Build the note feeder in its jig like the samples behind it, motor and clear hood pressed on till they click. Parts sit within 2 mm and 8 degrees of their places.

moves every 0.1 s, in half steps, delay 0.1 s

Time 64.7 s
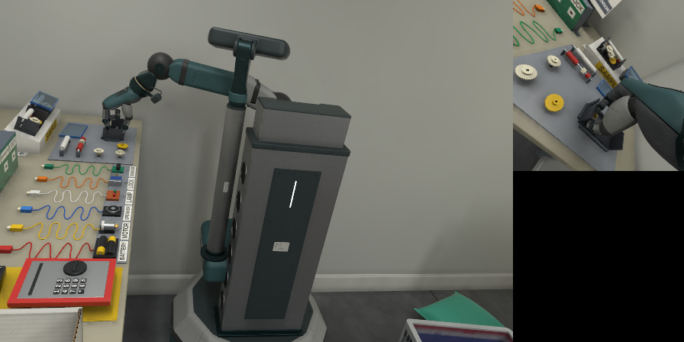C524 R414618547496599511402498478009t515530625i515563626m506545563e530586558

Rt501496500m500499503
Ri500502500m500499507
Rt501500500m500500505
Rt500501500
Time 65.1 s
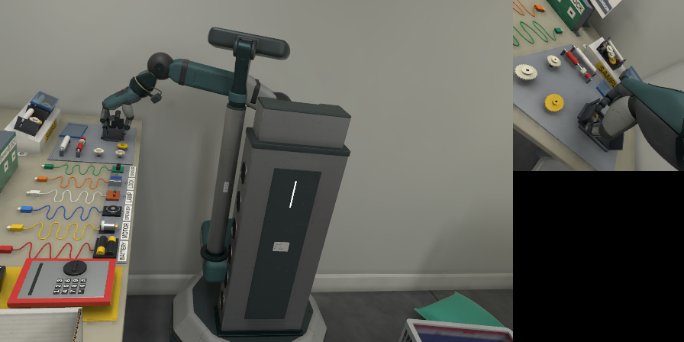C524 R414618547496599511402498478016t515525624i515569625m507544567e530586558

Rm500500502
Rm499500502
Rm499500502
R500498500m500500502
R500482500m500500502
R496466500i500497499m500500502
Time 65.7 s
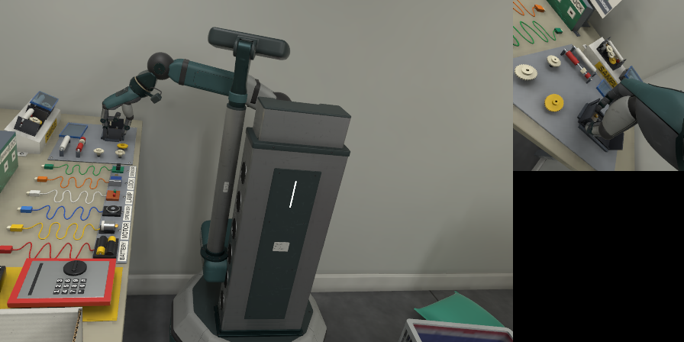C524 R414618547496599511402498478015t515526624i515568626m506543572e530586558

R470464507502500494500t500505499i501493498m500500501
R440472515502502488500t500501500i500498500m500500501
R418486520502504486500t501507499i501494499m500501500
R416494522502502486500t501514496i502487496m500500497
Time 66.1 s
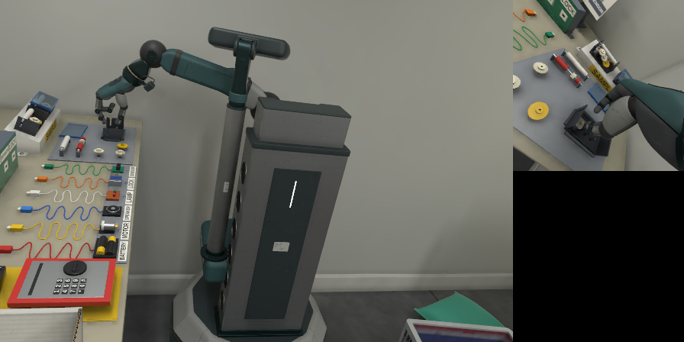C524 R410611548499599512402501478011t515528624i516564625m506543573e519587557

R432502519502502488500t500499500i500502500m500500501
R456504513502502492500
R480500506t499492502
Ri499503501
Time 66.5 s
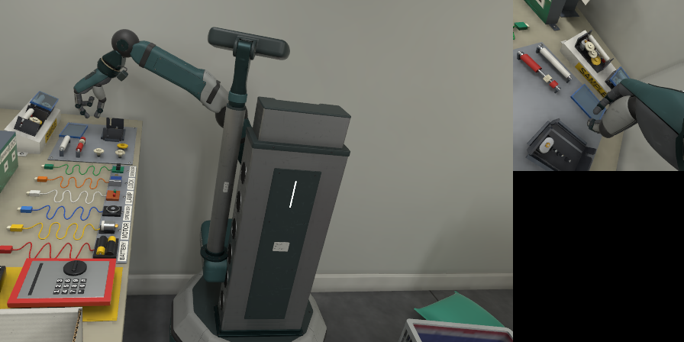C524 R395610552509599513403511480003t516533623i516560624m506543573e496596557

R500498502
hold
B499500500
B491500500
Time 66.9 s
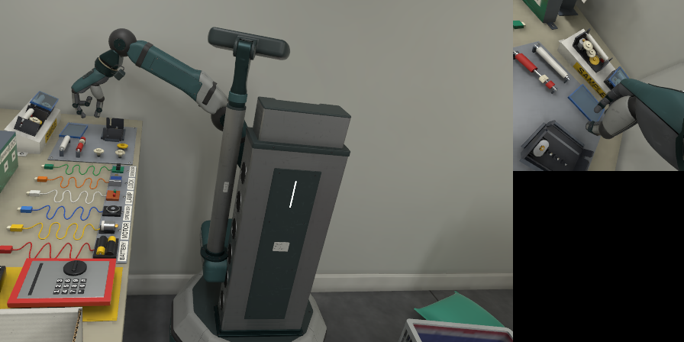C524 R393610553509599513403512480011t515528624i515566625m506543575e494597557

B477500500
B462500500
B451500500
B445500500
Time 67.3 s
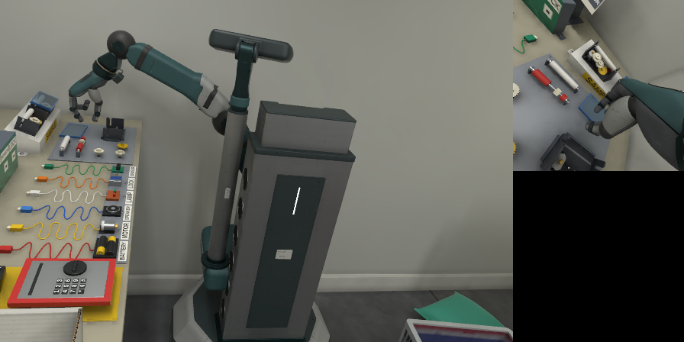C524 R395610541509599513403512480011t515528624i515566625m506543575e496597548

B447500500
B454500500
B466500500
B481500500
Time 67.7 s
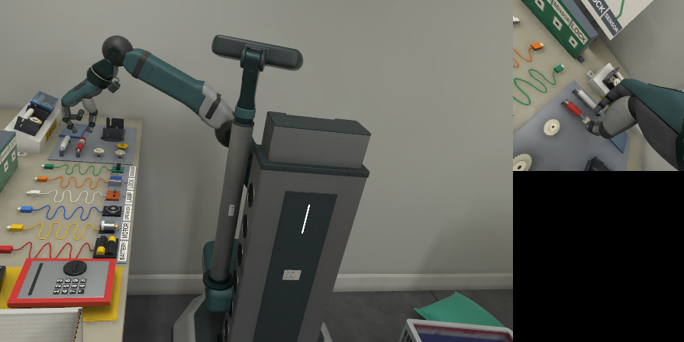C524 R399610520509599513403512480011t515528624i515566625m506543575e500597527

hold
hold
hold
hold
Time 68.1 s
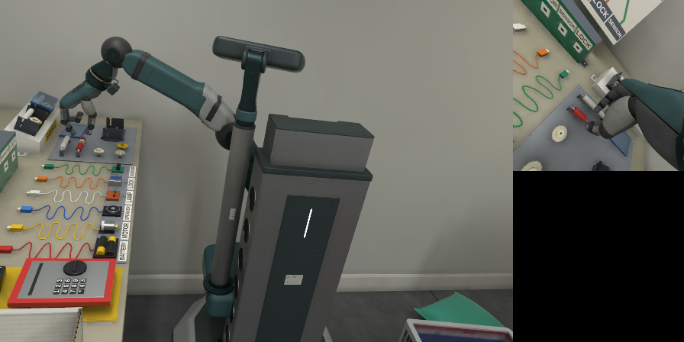C524 R400610517509599513403512480011t515528624i515566625m506543575e501597522

hold
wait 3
R500512500
R500524500500498500500
R502528498
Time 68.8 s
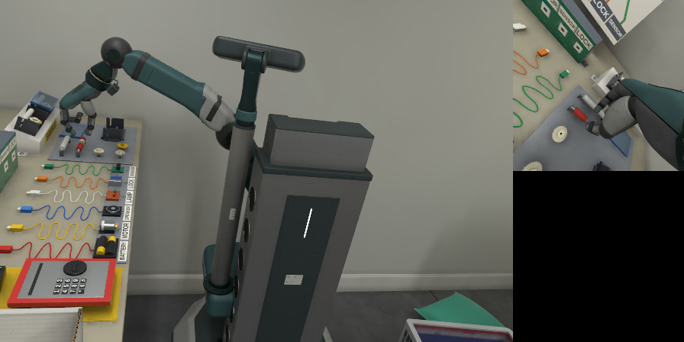C524 R400611517509599513403512480011t515528624i515566625m506543575e501596522

R502528498
R500524500500500500500
R500518500
R500512500
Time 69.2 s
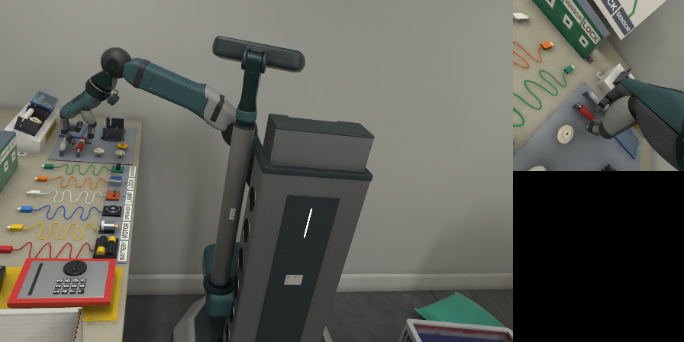C524 R400617517509599513403512480011t515528624i515566625m506543575e505595522

hold
hold
Rt500505500i500495500
hold
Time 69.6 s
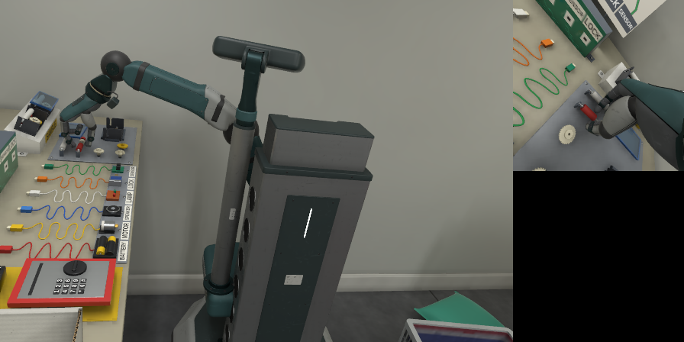C524 R400619517509599513403512480011t515528624i515566625m506543575e505594522

Ri500495500
Rt500504500i501495500
Ri501494500
Rt500503500i500500499
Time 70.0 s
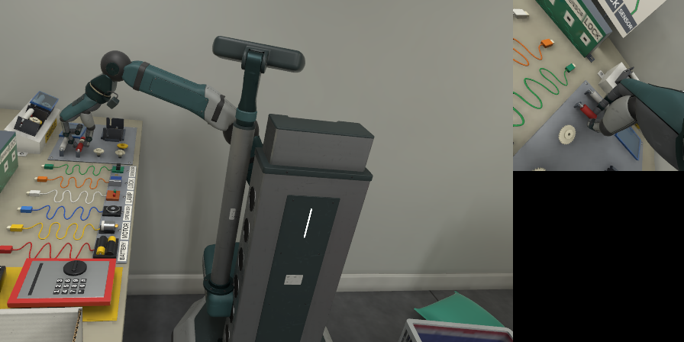C524 R400619517509599513403512480003t515534624i516560626m506543575e505594522

Rt500500499i500496499
Rt500504499i501492498m500500499
Rt501507498i502488497m500500497
Rt501509498i502487496
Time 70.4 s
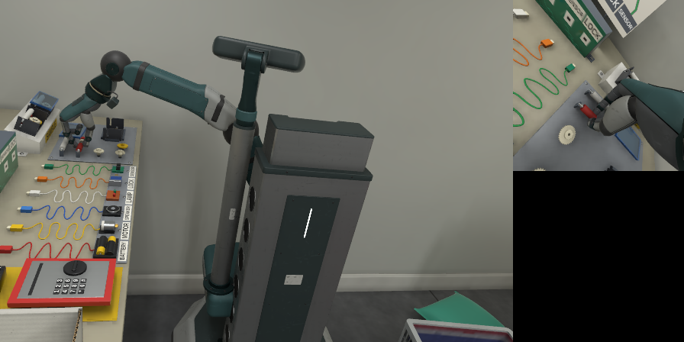C524 R399619517509599513403512480001t515535624i516559626m506543574e505594522

Rt501509497m500500497
Rm500500497
Rm500500497
Rm500500497
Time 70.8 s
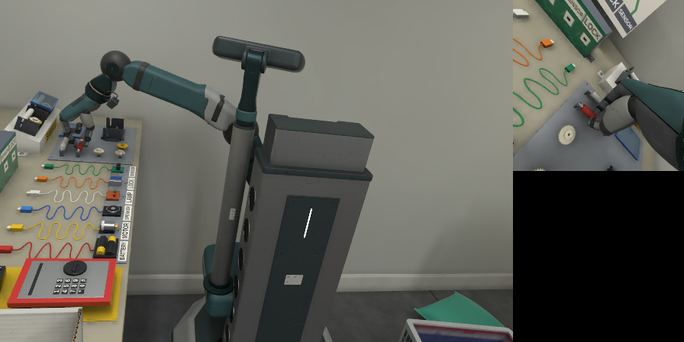C524 R399619517509599513403512480001t515536624i516559626m506544571e505594522

hold
R502498500m500500497
R502488500
R504476500m500500497
R516464502
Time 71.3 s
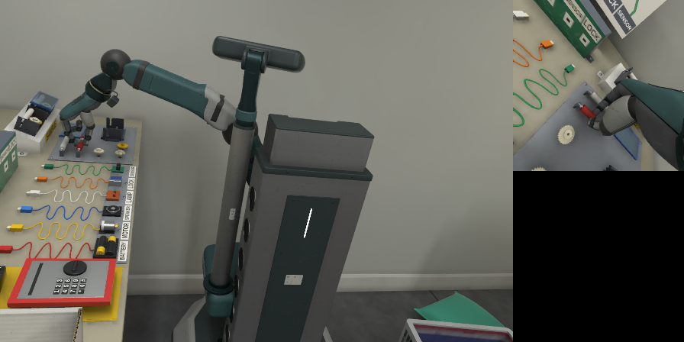C524 R400617517509599513403512480001t515535624i516558626m507544566e505594522

R528460503m500501497
R548470505
R558488505
R552496503
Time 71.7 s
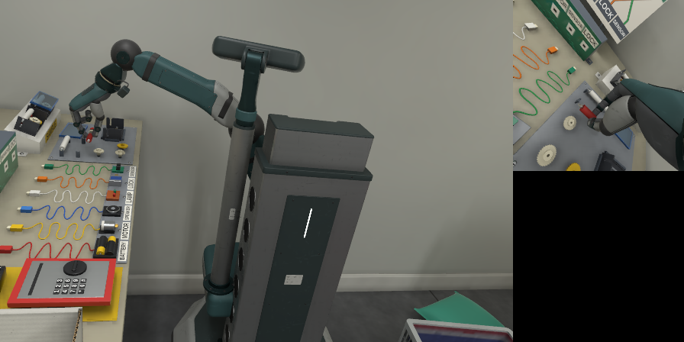C524 R407611518509599514403512480001t515535624i516558626m507545563e509593522

R532500501
R516500502
hold
hold
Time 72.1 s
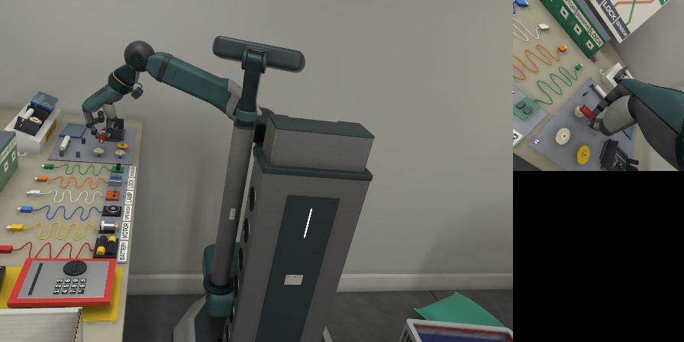C524 R413610518509599514403512480001t515535624i516558626m507545563e518589522

hold
B504500500
B515500500
B531500500
B545500500
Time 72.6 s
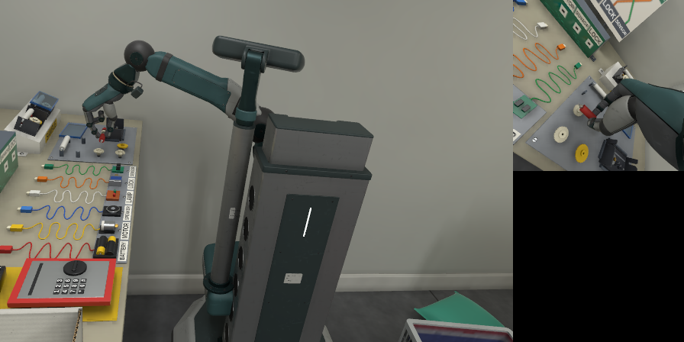C524 R413610520509599514403512480001t515535624i516558626m507545563e518589525

B552500501
B553500501
B547500501
B536500500
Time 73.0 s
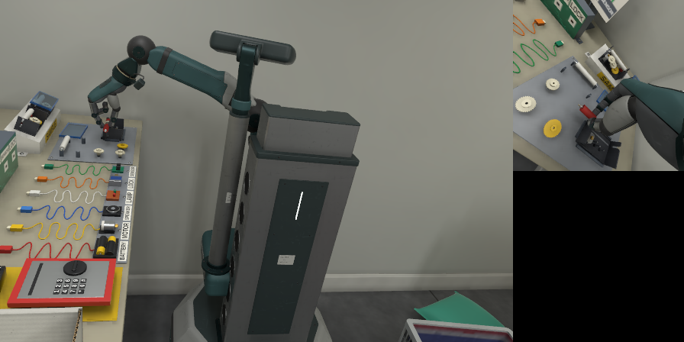C524 R409611541509599514403512480001t515535624i516558626m507545563e514589546

B520500500
hold
hold
hold
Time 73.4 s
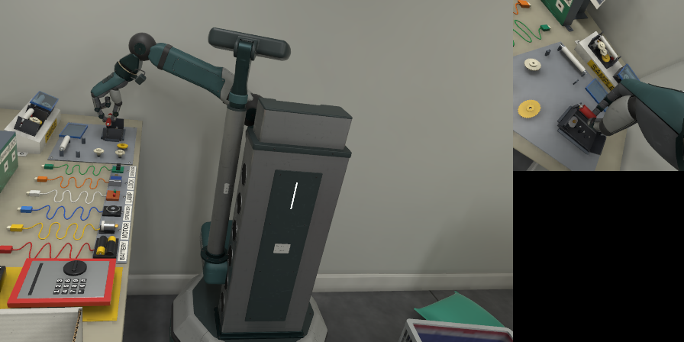C524 R408611551509599514403512480001t515535624i516558626m507545563e512589555

hold
hold
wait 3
R498506506500502500500
R496514510
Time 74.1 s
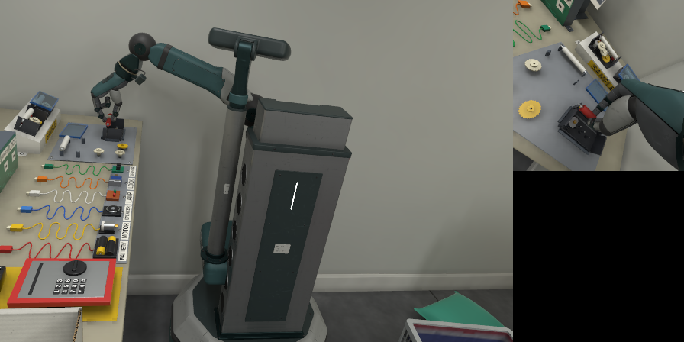C524 R408610551509599514403512480001t515535624i516558626m507545563e512589555

R498522508
R500524504
R500524502
R500524500
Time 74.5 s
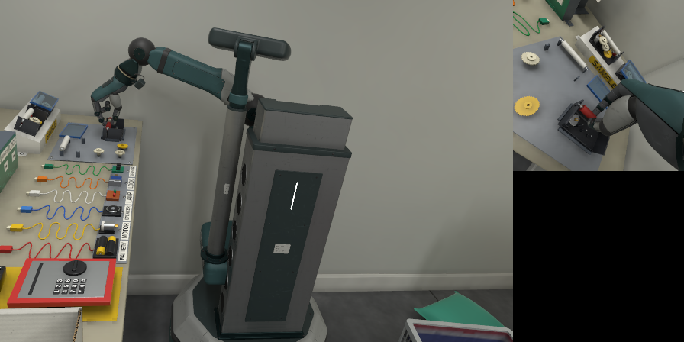C524 R407614552510599514403512481001t515535624i516558626m507545563e514589556

R500520500
R500516500
hold
hold
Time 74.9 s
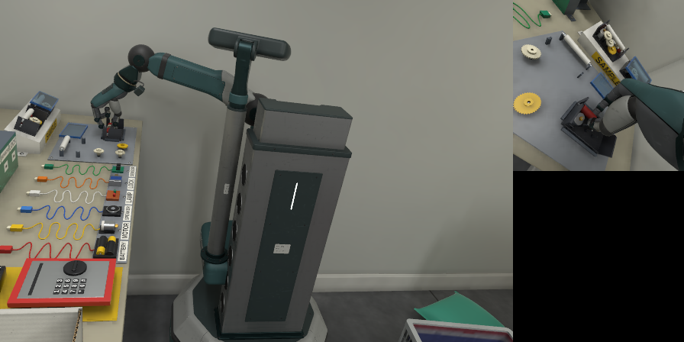C524 R407619552510599514403512481001t515535624i516558626m507545563e515588556

hold
Rt500505499i501495498
Rt501500500i500499500
Rt500498500i500502500
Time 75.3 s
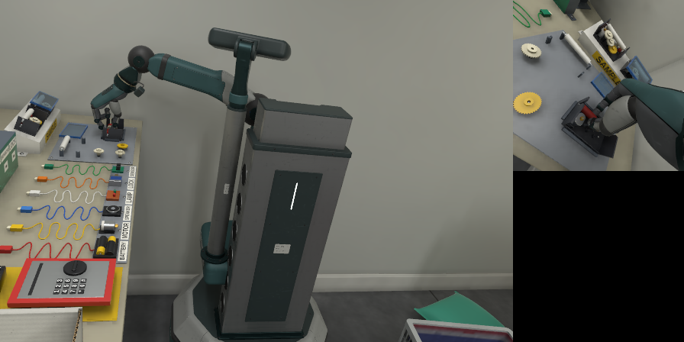C524 R407620552509599514403512481001t515535624i516558626m507545563e515588556

Rt500498500i500503500
hold
hold
hold
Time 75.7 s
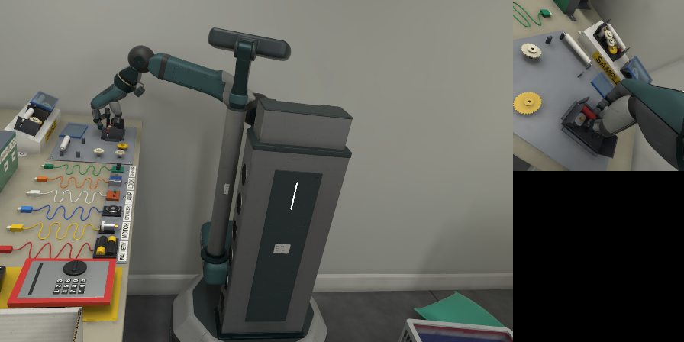C524 R407619552509599514403512481005t515532624i516560626m507545563e515588556

Ri499501500
hold
Rt500501500
hold
R500492500
R500478500
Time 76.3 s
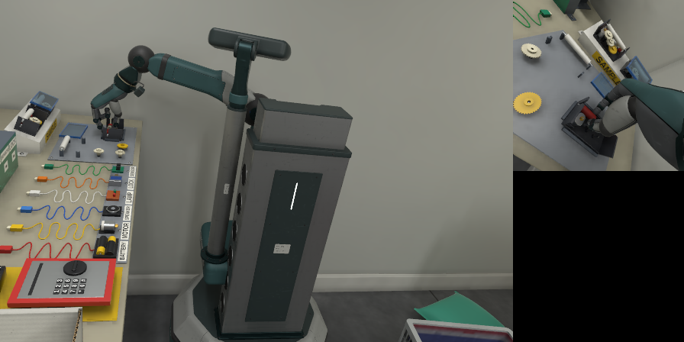C524 R407619552509599514403512481005t515533624i515561626m507545563e515588556

R506464492i500501500m500499503
R518458478498498504500t500499500m500500504
R533466461496496506500m500497506
R549484443494496508500m500499507
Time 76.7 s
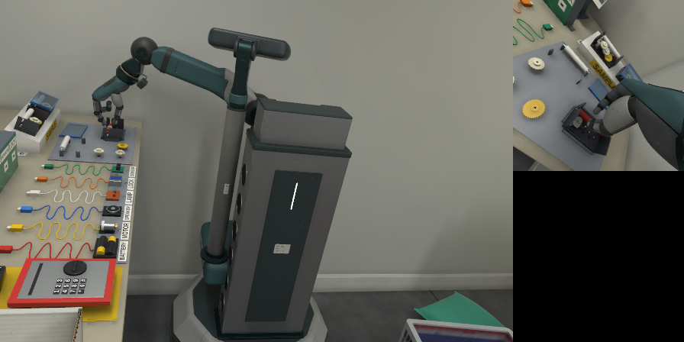C524 R409613550508599513403511480005t515533624i515562626m507544565e515588555

R555498433492494510500
R555502433492492510500m500501504
R545502443494494506500
R531502457496494504500m499501502
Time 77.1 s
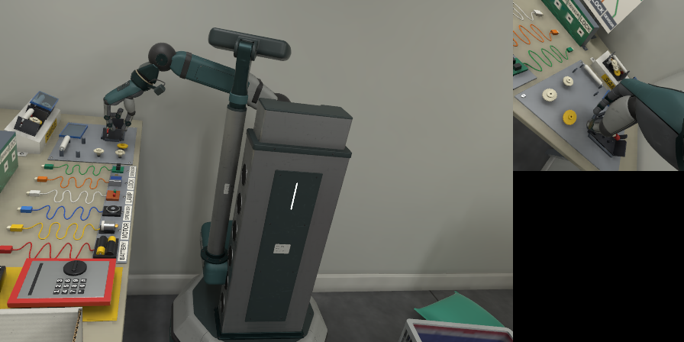C524 R420611536500600508403502475005t515532624i515562626m507543573e530586555

R518500474496496502500
R508500486
hold
hold
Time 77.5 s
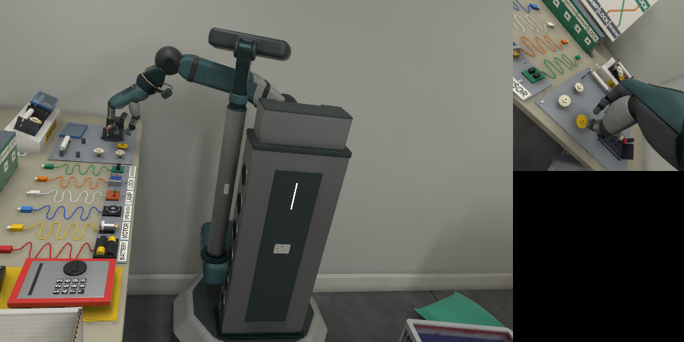C524 R424611532498600507404500473006t515532624i515562626m506544574e535585555

R500500500500500500500
Rt500498500i500502500
Rt500489502i499513502
Rt500474503i499528502
Rt500464500i500536499
Rt500468497i501529496
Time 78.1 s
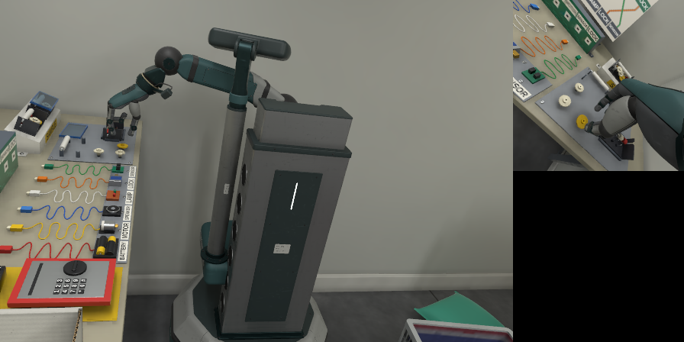C524 R424611531498600507404500473017t515525625i515571627m506544574e535585555

hold
Ri500506498
hold
hold
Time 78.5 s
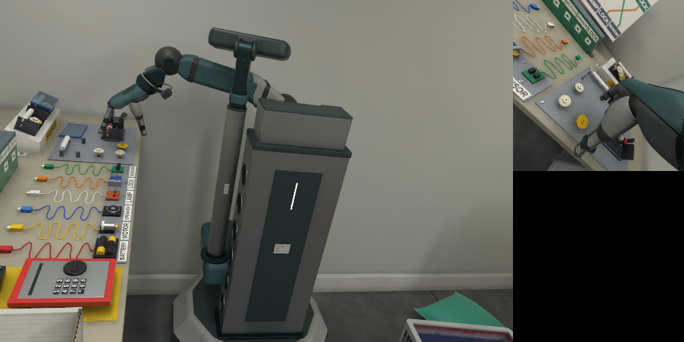C524 R424611531498600507404500473069t515489623i516604624m506544574e535585555

Rt500499500
hold
hold
R500504500t500508501i500491501
R500508500t500513501i500487501
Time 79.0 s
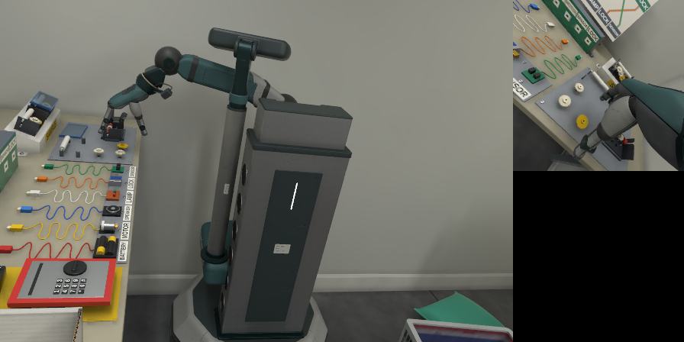C524 R424611531498600507404500473071t515488623i515603625m506544574e535585555

R500508502t500513501
R500508502t500510500i500495497
R500510500t500504499i500492488
R500510500t500501497i500489482
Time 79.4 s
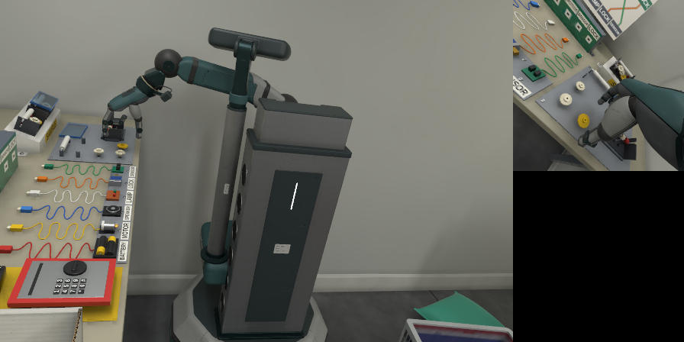C524 R423613532498600507404500473049t515503626i515590625m506544574e535585555

R500508502t501506493i501490485
R500508502t501511485i502491493
R500510500t500510484i501490499
R500510500t500509489i501488500
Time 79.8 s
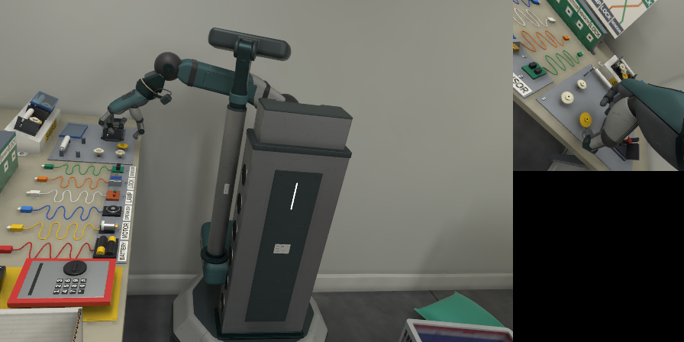C524 R423615532498600507404500473034t516511618i516575608m506544574e536585555

R500508502500502500500t500509495i500495500
R500508502t501511499i501495500
R500510500t501510500
R500510500t501507500
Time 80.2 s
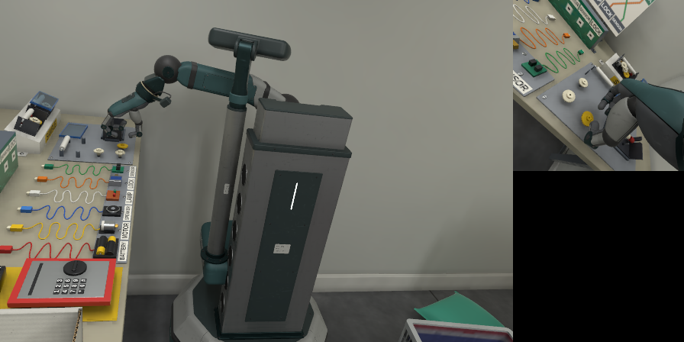C524 R423618532498600506404500473014t517525607i518565608m506544574e536585556

R500508502t500498499i500498499
R500508502t500498499i500496499m500500498
R500510500t501501500i500499500m501500500
R500512500t501503500m500500501
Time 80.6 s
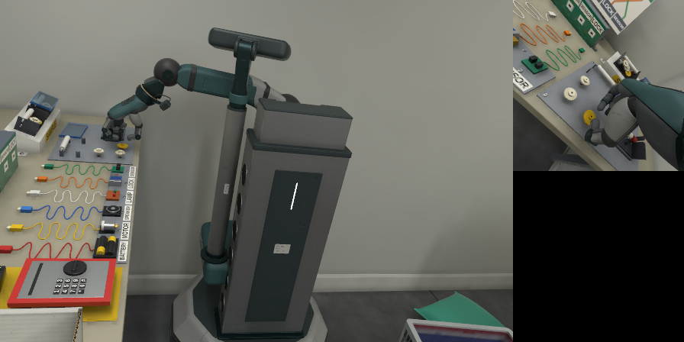C524 R423619532498600506404500473011t517527606i518562607m506544573e536585556

R500516500t500503500
R500518500t500501499i500498499m500500499
R500512500t500502500i499500500m500500501
Ri500501500m500500501
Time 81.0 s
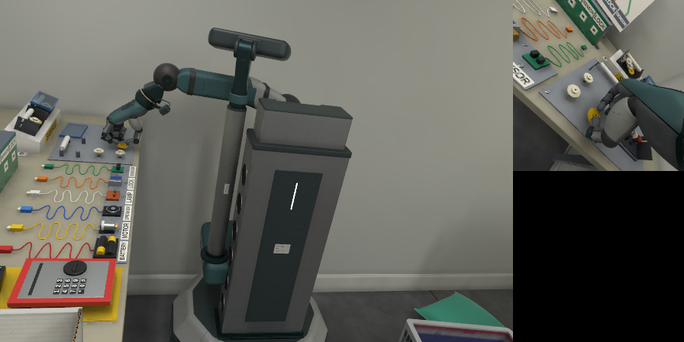C524 R423623532498600506404500473007t518530606i518562607m506544573e537585556

Rm500500501
Rt500504500i501495500
Rt500504500i500495500
Rt500504500i500495500
Ri501495500
